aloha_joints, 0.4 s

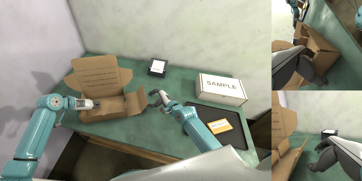R joints -7 16 -6 101 26 -25 37, 467 -199 33, 42 59 -70, 89 -40 20, 50, tips 15 14 124, 22 80 126, 4 79 125. L joints 24 15 -21 84 45 -68 -84, 511 145 24, 44 10 -89, 0 99 11, 80, tips 15 1 124, 20 -93 125, 4 -94 126. Torso joints 406. Base. Head -15 52. Camera 110 -20 615, 60 -16 -79, -26 -97 0
[0.423, 0.262, -0.365, 1.471, 0.785, -1.185, -1.472, 0.83, 0.015, 0.001, 0.124, 0.020, -0.093, 0.125, 0.004, -0.094, 0.126, -0.126, 0.274, -0.113, 1.760, 0.458, -0.430, 0.639, 0.52, 0.015, 0.014, 0.124, 0.022, 0.080, 0.126, 0.004, 0.079, 0.125, 0.406, 0.000, 0.000, 0.000, -0.260, 0.907]

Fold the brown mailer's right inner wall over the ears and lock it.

[0.419, 0.258, -0.372, 1.457, 0.768, -1.171, -1.474, 0.83, 0.015, 0.000, 0.125, 0.021, -0.094, 0.125, 0.004, -0.094, 0.126, -0.103, 0.125, -0.131, 1.719, 0.334, -0.434, 0.615, 0.53, 0.015, 0.014, 0.124, 0.022, 0.080, 0.126, 0.004, 0.080, 0.125, 0.405, 0.000, 0.000, 0.000, -0.260, 0.907]
